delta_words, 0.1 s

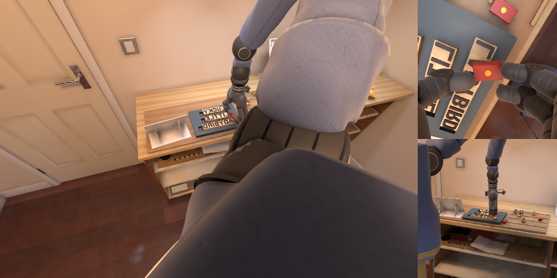R 131 627 653, 0 100 2, 61 1 -79, 27, tips 0 -26 158, 15 25 160, -15 22 159. Base. Head -59 51. Camera 709, 0 78 63, 100 0 0

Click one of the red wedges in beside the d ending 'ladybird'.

R left 66 down 1 near 14 tipnear 1 cw 7 close 3t500501499i500497499m500500500 B500500500 E501500
